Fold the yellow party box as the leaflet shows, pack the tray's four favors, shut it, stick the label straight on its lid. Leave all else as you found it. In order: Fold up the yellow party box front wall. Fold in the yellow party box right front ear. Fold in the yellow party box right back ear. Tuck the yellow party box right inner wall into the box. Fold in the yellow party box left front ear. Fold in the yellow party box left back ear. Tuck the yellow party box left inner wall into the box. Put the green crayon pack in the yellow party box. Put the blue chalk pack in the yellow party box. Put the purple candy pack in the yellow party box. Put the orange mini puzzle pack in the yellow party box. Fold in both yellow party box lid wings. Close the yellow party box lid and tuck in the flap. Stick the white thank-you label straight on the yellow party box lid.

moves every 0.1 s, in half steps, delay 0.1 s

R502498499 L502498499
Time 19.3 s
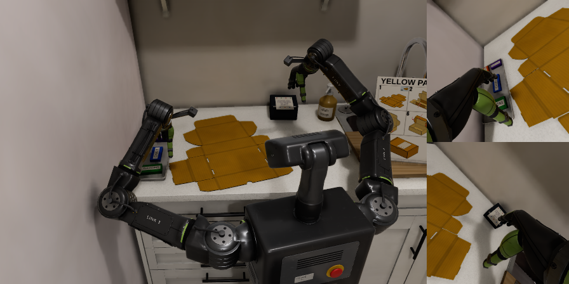C534 R577657555500600499479501598096t515488623i521606624m504606625r487607622l472604602e628658497 L456682512500600500521500402096t515512623i521394624m504394625r487393622l472396602e428677433

R502494499 L502494499
R503486497e500488500 L502486499e500488500
R503474497e501476502 L502472499e500474500
R503462497e501464502 L502460496e500464500
R502454499e497456500 L503454497e501458502
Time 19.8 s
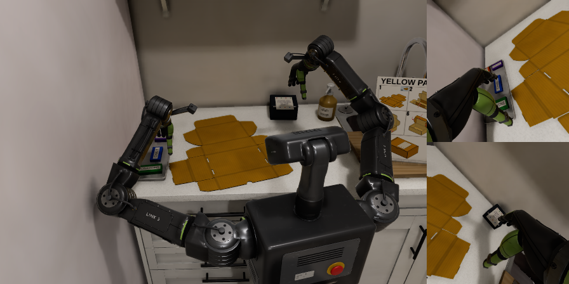C534 R577653555501600499479501598096t515488623i521606624m504606625r487607622l472604602e628655497 L456678512501600500521500402096t515512623i521394624m504394625r487393622l472396602e428674434

R500444497e493450498 L502446499e503454503
R500446497e494452500 L502446499e504454505
R502452499e498456501 L502450499e501456502
R502454499e500456500 L502454499e500456500
R503454497e500456500 L503452497e500454500
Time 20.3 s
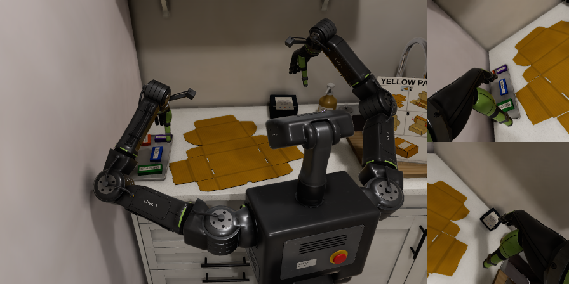C534 R577640556500600499479501598096t515488623i521606624m504606625r487607622l472604602e627642497 L456665512501600500521500402096t515512623i521394624m504394625r487393622l472396602e428662434

R503454497e500456500 L503452497e500456500
R503456497e500458500 L503454497e500456500
R502456499e500458500 L502456499e501458502
R500456497e500458500 L502456499e500458500
R500454497e498458501 L502456499e501458502
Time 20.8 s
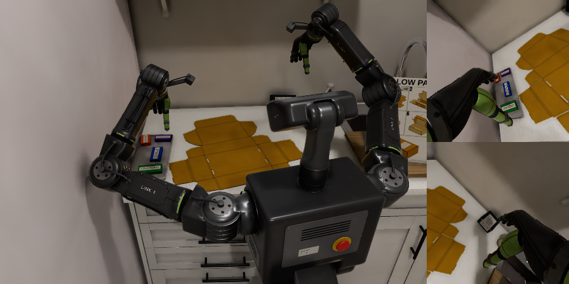C534 R577627556500600499479501598096t515488623i521606624m504606625r487607622l472604602e627628497 L456652512500600500521500402096t515512623i521394624m504394625r487393622l472396602e428648434

R503454497e498458501 L502454496e500456500
R503454497e500456500 L502454496e500456500
R503456497e500456500 L503454497e501456502
R503458497e500460500 L502456499e501458502
R503466497e501466502 L502464499e500464500
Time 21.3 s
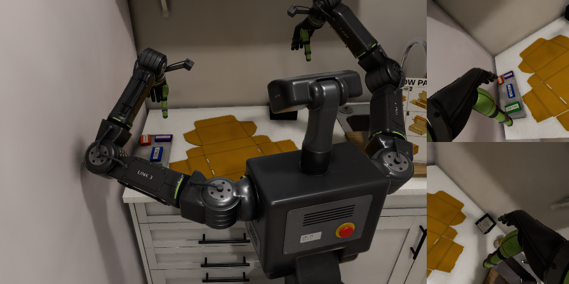C534 R577616556501600499479501598096t515488623i521606624m504606625r487607622l472604602e627619497 L456641512500600500521500402096t515512623i521394624m504394625r487393622l472396602e428638434

R502476499e505474503 L502476499e497472497
R502488499 L503488497
R503496497
hold
hold
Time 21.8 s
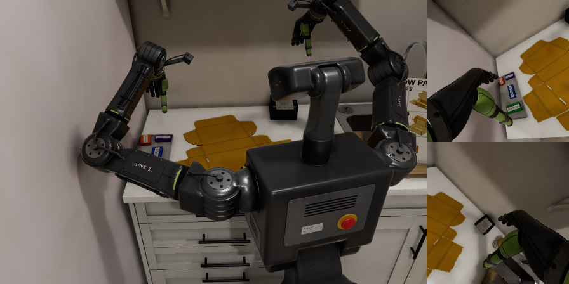C534 R577613556501600499479501598096t515488623i521606624m504606625r487607622l472604602e628613497 L456638512500600500521500402096t515512623i521394624m504394625r487393622l472396602e428632433

hold
hold
L503502500
L507512508500498503500
L513530518499496508500e509520526
L522548526499494511500e514532538
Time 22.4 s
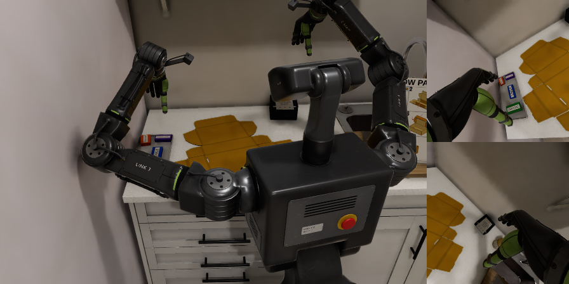C534 R577612555501600499479501598096t515488623i521606624m504606625r487607622l472604602e628613497 L456639512500600500522500402096t515512623i521394624m504394625r487393622l472396602e428633434

L530564532499492514500e517540541
L537576537502490514500e521550546
L547584536506490513500e529568549
L553588531509488511500e533576548
L559588526512488508500e539586543
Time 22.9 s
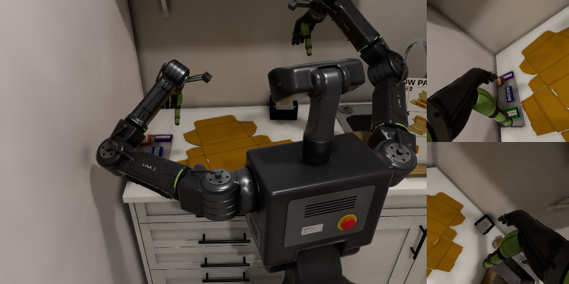C534 R577612556501600499479501598096t515488623i521606624m504606625r487607622l472604602e628613497 L464657521488599501529504404096t515512623i521394624m504394625r487393622l472396602e433645445

L561584519514490504500e541590533
L562576510516490500500e544588523
L558568503516488497500e541586515
L551554498516488494500e541578507
L542542493513490494500e535566501
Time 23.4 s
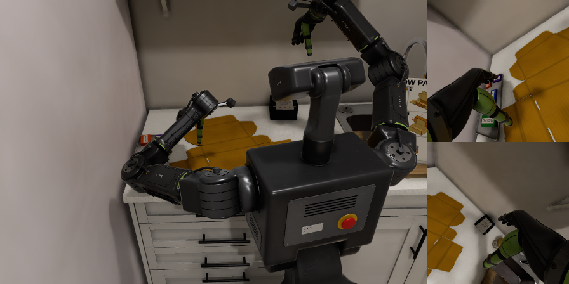C534 R577612556500600499479501598096t515488623i521606624m504606625r487607622l472604602e628613497 L480679526486598512538517409096t515512623i521394624m504394625r487393622l472396602e443668452

L533530493512492495500e530552498
L520520493507494496500e519532497
L509508495e509514498
hold
hold
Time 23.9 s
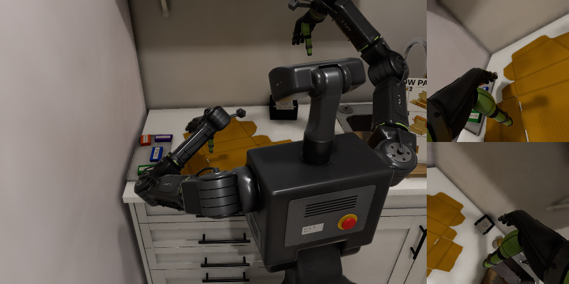C534 R577612556500600499479501598096t515488623i521606624m504606625r487607622l472604602e628613497 L488687526489597520545522414096t515512623i521394624m504394625r487393622l472396602e450680452

hold
hold
hold
L500496497
hold
L500496497502500499500
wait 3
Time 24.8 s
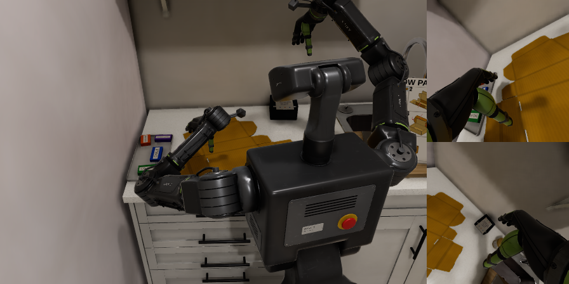C534 R577612556500600499479501598096t515488623i521606624m504606625r487607622l472604602e628613497 L488686526490597520545522414096t515512623i521394624m504394625r487393622l472396602e450680452

B493499494
B479497483
B463496470
B452495460
B445494454
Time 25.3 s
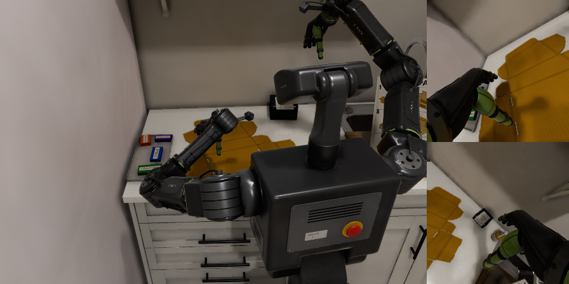C534 R589613545501600499485501599096t515488623i521606624m504606625r487607622l472604602e635613486 L498687520491598520540522411096t515512623i521394624m504394625r487393622l472396602e454680449

B444494453
B448494458
B459495466
B473497478
B490499491
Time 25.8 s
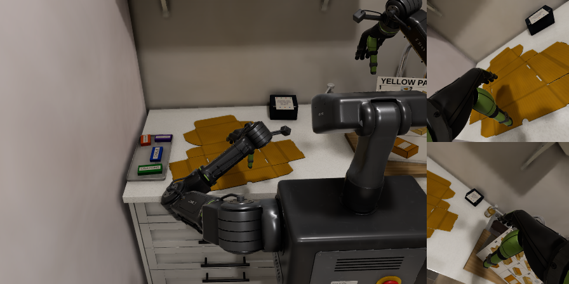C534 R619612510500600500500500600096t515488623i521606624m504606625r487607622l472604602e654613446 L525686500494597522526523406096t515512623i521394624m504394625r487393622l472396602e471680438

hold
hold
hold
hold
hold
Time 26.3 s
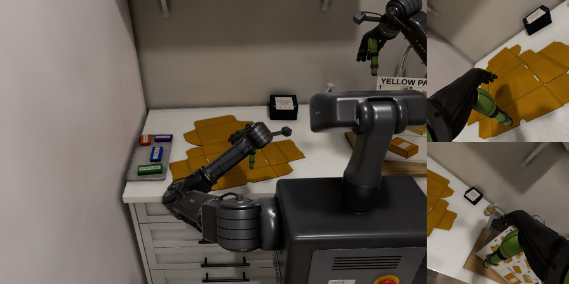C534 R619613512500600499501501600096t515488623i521606624m504606625r487607622l472604602e656613443 L525687502494598521525522406096t515512623i521394624m504394625r487393622l472396602e472680437

hold
hold
hold
hold
hold
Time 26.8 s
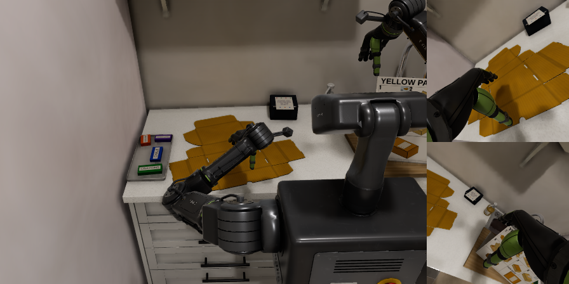C534 R619612511500600499501501600096t515488623i521606624m504606625r487607622l472604602e656613442 L525686501494597522525522406096t515512623i521394624m504394625r487393622l472396602e472680437

R499496496501500502500
R494498500501502504500
R485504507502502509500
R476510515503504516500
R467512520505506522500e500512506
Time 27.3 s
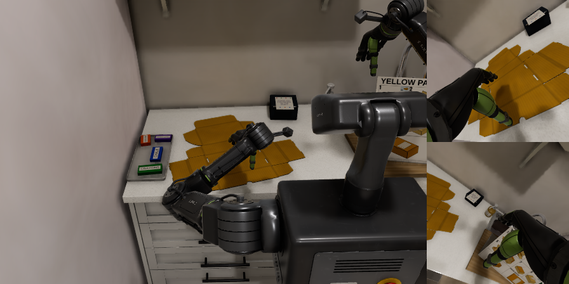C534 R617613512496600500502500600096t515488623i521606624m504606625r487607622l472604602e656614443 L525686500494597522525523406096t515512623i521394624m504394625r487393622l472396602e472680437

R460514524505506527500e500514506
R454514526505508533500e498516507
R447516530503510540500e495524512
R438518532502510546500e496528511
R434516533500512552500e496532511
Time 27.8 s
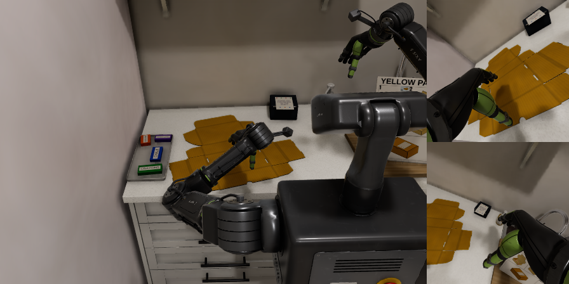C534 R604617520467594505510498599096t515488623i521606624m504606625r487607622l472604602e655618445 L525686501494597522525523406096t515512623i521394624m504394625r487393622l472396602e472680437

R431514533497514558500e496536511
R428510533493516566500e493538516
R428508530490516572500e495540515
R431504530484518577500e495544510
R438500529478518582500e492546512
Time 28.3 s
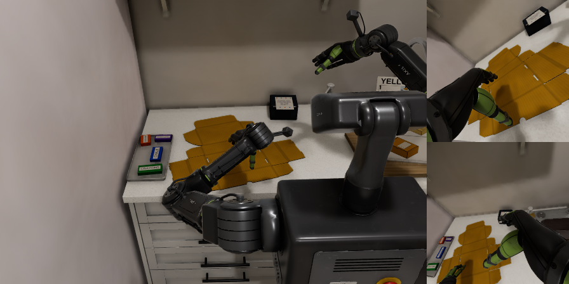C534 R583620530421561509521513597096t515488623i521606624m504606625r487607622l472604602e655627448 L525686501494597522525522406096t515512623i521394624m504394625r487393622l472396602e472680437

R445498528473518589500e493550511
R457494529467520594500e495554507
R472496529461518596500e494556505
R483494530458516602500e495550504
R495496531452514604500e490552503
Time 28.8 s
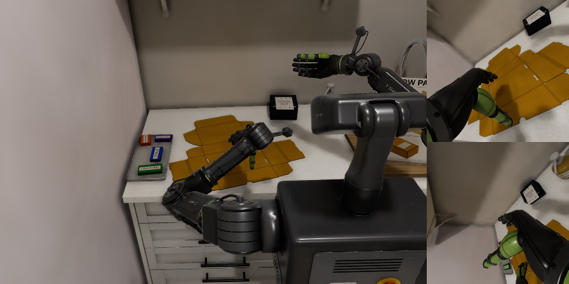C534 R570617539403486519508554583096t515488623i521606624m504606625r487607622l472604602e653640450 L525687501494597522525522406096t515512623i521394624m504394625r487393622l472396602e472680437

R499490527445508611500e482544507
R502490524439502616500e480536507
R508494528433500618500
R515506530431498619500
R521524534430498618500
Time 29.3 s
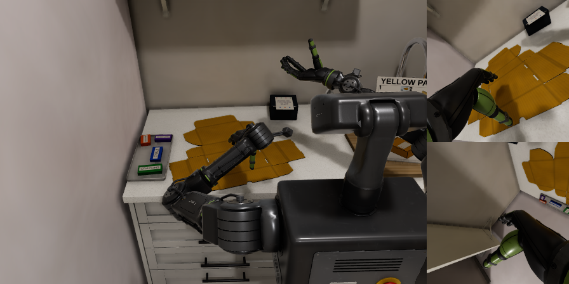C534 R573613549457426551441566547096t515488623i521606624m504606625r487607622l472604602e650650452 L525686501494597522525522406096t515512623i521394624m504394625r487393622l472396602e472680437

R528548536428498619500e471530506
R530566535431502617500e471532503
R529586531433504615500e471530503
R526602525434508614500e473528502
R523610515439514610500e473526502
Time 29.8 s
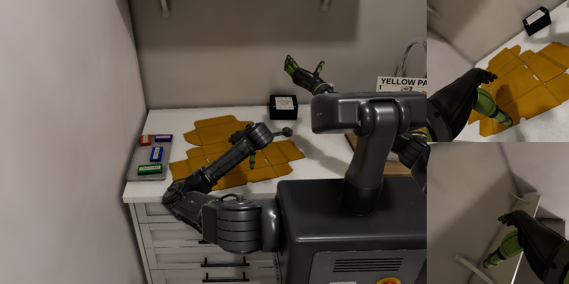C534 R583632560526467591404494526096t515488623i521606624m504606625r487607622l472604602e643657453 L525686501494597522525522406096t515512623i521394624m504394625r487393622l472396602e472680437

R521622506438520606500e470528502
R515614503440524593500e467522502
R508598501446522572500
R497580497452514554500
R489572491454508545500e469518500
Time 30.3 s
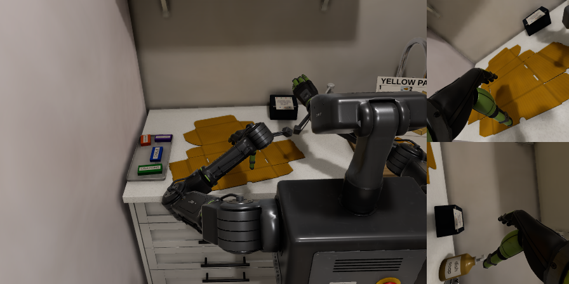C534 R587665562538546580440446559096t515488623i521606624m504606625r487607622l472604602e636663453 L525686501494597522525522406096t515512623i521394624m504394625r487393622l472396602e472680437

R483566486456504541500e469522498
R476564481457502539500e470518499
R472556477460500537500e473514499
R469550474465498533500
R468542475468498530500
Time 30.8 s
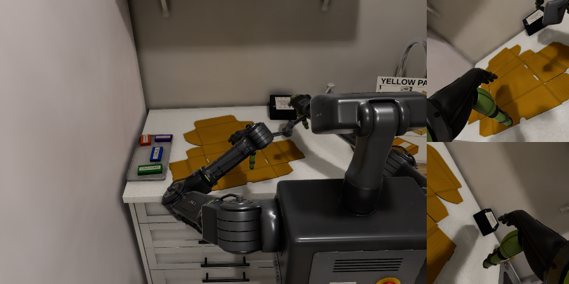C534 R580684557516583554460456580096t515488623i521606624m504606625r487607622l472604602e629668453 L525686501494597522525522406096t515512623i521394624m504394625r487393622l472396602e472680437

R469536474471498525500
R471526475475496524500
R475520477480496520500
R482516482485498516500e483508499
R484512485486498512500e483508496
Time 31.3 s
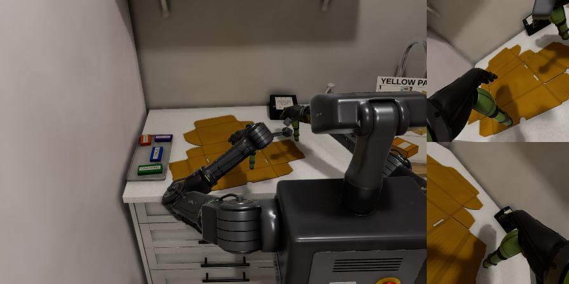C534 R571693551496594533466468588096t515488623i521606624m504606625r487607622l472604602e625671452 L525686501494597522525522406096t515512623i521394624m504394625r487393622l472396602e472680437

R490508488491498508500
R496500493495498504500
hold
hold
hold
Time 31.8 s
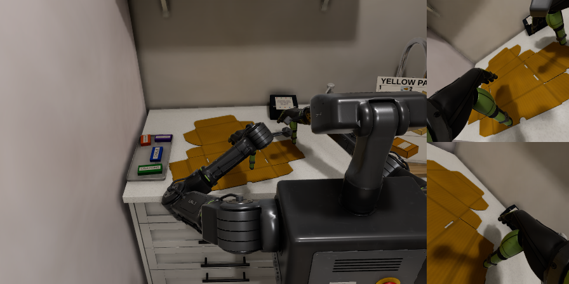C534 R569695549490596527467471590096t515488623i521606624m504606625r487607622l472604602e623672452 L525686501494597522525522406096t515512623i521394624m504394625r487393622l472396602e472680437

hold
hold
R502496496
R503494495
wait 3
Rt505503501i500503499
Rt534524502i501513494m500508499r500503499
Rt557554489i503522488m500522495r499512496l498504497
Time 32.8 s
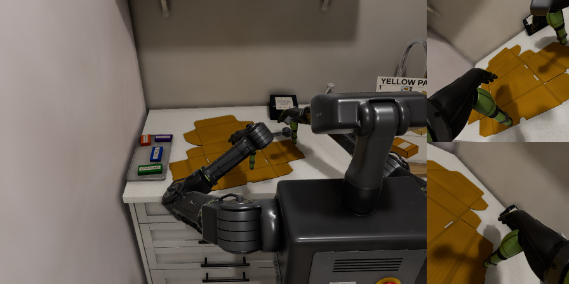C534 R569694549490596527467471590096t516488623i521606624m504606625r487607622l472604602e624672452 L525686501494597522525522406096t515512623i521394624m504394625r487393622l472396602e472680437

Rt554581469i505532477m500536486r497525488l494507495
Rt517589453i505526479m500532483r496528483l491513489
Rt486568460m501521486l490516486
Ri501506494m501510491r498510492l493512489
Rt488513493i500501499m500503497l497506494
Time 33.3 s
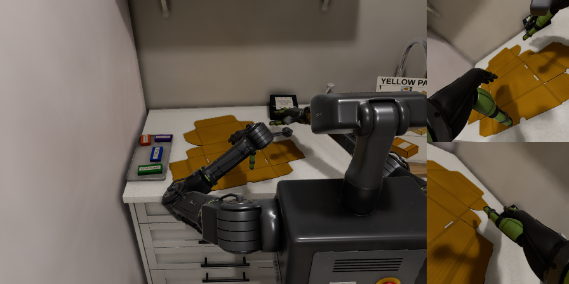C534 R569694549490596527467471590039t572589583i526639602m504646609r484636606l464614595e624672452 L525686501494597522525522406096t515512623i521394624m504394625r487393622l472396602e472680437

Rt495499504i501496504m500481512r500491507l499501498
Rt493489513i502486512m500424516r502451519l502476514
Rt485483517i503478516m501395479r506408496l511434509
Rt477483513i501474516m501416446r507411451l517420477
Rt481487508i500483510m501463444r504446441l512444455
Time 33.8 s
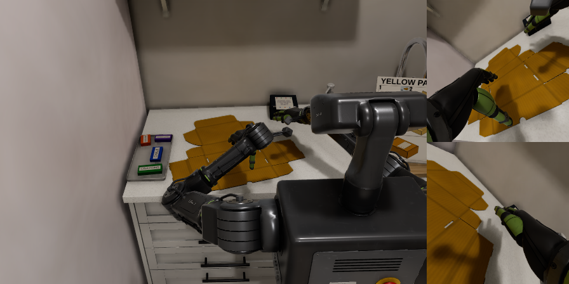C534 R569694549490596527467471590000t552592588i528628612m505577622r486590621l465594603e624672452 L525686501494597522525522406096t515512623i521394624m504394625r487393622l472396602e472680437

Ri500491504l508479459
Rt496497499i500497501m500500491l503499483
Rt499498500r500501494l501501495
R503514497r500502496l500501496 L500514500
R503546495501500502500t500498501l500501496 L498546507
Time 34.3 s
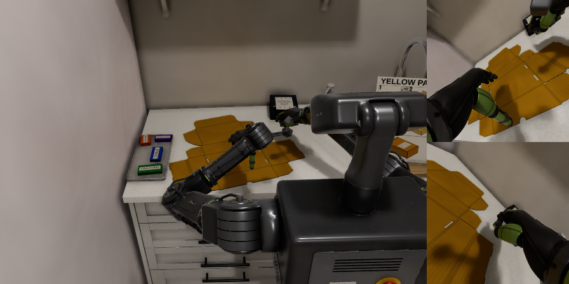C534 R569694549490596527467471590000t533580594i529610621m505540565r490536562l478537558e624672452 L525686501494597522525522406096t515512623i521394624m504394625r487393622l472396602e472680437

R505570493t500499500 L495570512500498500500
R506576492 L493576514
R505562493 L495562510501498502500
R503540492 L500540503
R502522493 L502524499
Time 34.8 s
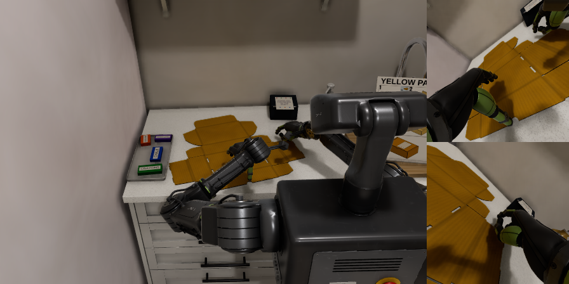C534 R570711548490596527467471590000t533578595i529610621m505540564r490538559l478538554e624680448 L524704504494597521527522406096t515512623i521394624m504394625r487393622l472396602e471687431

R502518493 L502520499
R500514494 L500514500
L500510497
R502502499i500499501
Ri500498501
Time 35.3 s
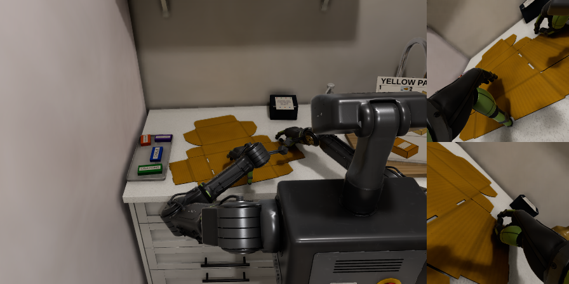C534 R570715547490595528467470590000t533578595i529611621m505540564r490538559l478538554e624682447 L524706504494598521527522406096t515513623i521394624m504394625r487393622l472396602e471688430

hold
R503502492 L500508500
R507504481i500497501 L498504504501502502500t501499500
R518502463497500500500 L493502501501510502500
R531498444496496498500 L488500489504520502500t501497501e462486480
R541498431495494497500i500493502 L486500478504528502500t499495502
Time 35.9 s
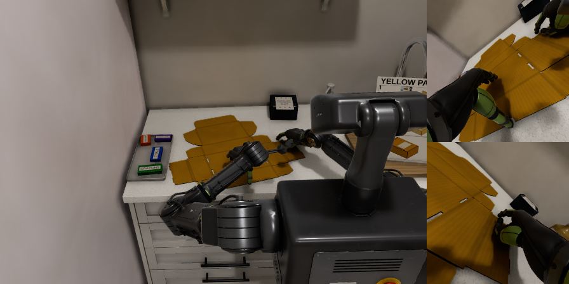C534 R572715542489596528467470590000t533578595i529614620m505540564r490538559l478538554e631687444 L523706505496598521522521405096t518515622i521394624m504394625r487393622l472396602e468687429

R543498427495492497500i500493503e572520470 L484500475503532503500t496495502
R540498426493492498500i500492503 L485502476501532502500t495497501
R535498428493492498500i500492503 L485502479501532502500t494498500
R532498423493492498500 L483502480501534502500
R527498421492490497500i500491503 L481502484500534500500t494499500
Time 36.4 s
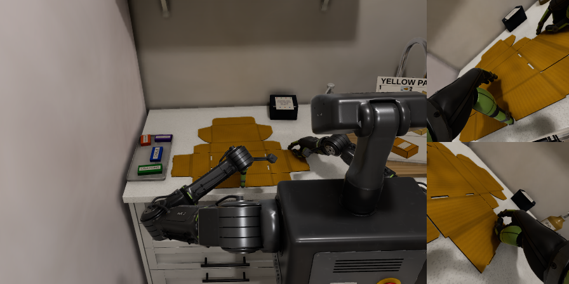C534 R581714525489597524461474588000t533578595i529612620m505540564r490538559l478538554e645691436 L520706500501598522498522402096t518511624i521394624m504394625r487393622l472396602e458683421

R522498421492490497500 L480502488500536500500t495500500
R517498422493490495500i500491503 L478502493501536502500t495501499
R513500423493490495500i500491503 L475502495501538502500
R507500423492490497500i500491503 L475502498500538500500t495501499
R502500425492490497500 L476502502502538499500
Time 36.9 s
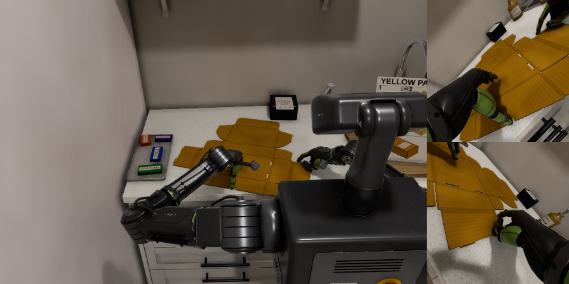C534 R586713505490598519454479586000t533578595i529611621m505540564r490538559l478538554e657693427 L516706497507598520467522408096t515511623i521394624m504394625r487393622l472396602e447675413

R496498425492490497500i500490503 L477502507502538499500t496501500
R494500426492490494500 L479502510502538499500
R493500430492490494500 L485502513502538499500
R491500434493490495500 L490500516503538500500t497498500
R489500438492488497500i502491503 L494500521503538500500
